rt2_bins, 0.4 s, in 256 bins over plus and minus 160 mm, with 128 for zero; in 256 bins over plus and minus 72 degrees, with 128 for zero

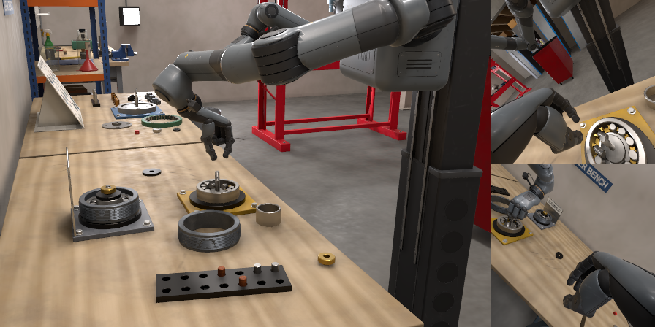R 356 -467 267, 0 -1 -100, 95 33 0, 17, tips 17 30 124, 25 63 125, 6 63 125, -13 40 67. L 452 -89 124, -9 1 -100, 87 49 -7, 5, tips 17 -31 123, 25 -62 125, 6 -44 75, -13 -40 66. Camera 574 1158 492, -15 -94 -30, -99 15 0

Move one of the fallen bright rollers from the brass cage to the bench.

0 128 128 128 128 128 128 211 128 128 128 128 128 128 128 128 128 128 128 128 123 136 125 133 128 100 240 128 128 128 128 128 128 128 128 128 128 128 128
